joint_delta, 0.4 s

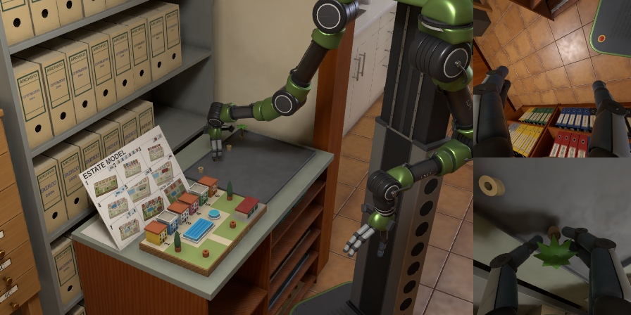R joints 61 17 55 -38 -48 -114, 285 -692 820, 0 0 -100, 28 96 0, 30, tips 0 -23 145, 12 23 146, -12 25 146. L joints -3 -41 125 0 -99 3, 235 215 923, 43 0 -90, -90 1 -43, 126, tips 0 75 145, 12 -74 147, -12 -74 147. Torso joints 792. Base. Camera 1261 1211 2095, -42 -74 -52, -87 49 0

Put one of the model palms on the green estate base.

R500500500500500500488t500506500i500492500m500494500 B500500500
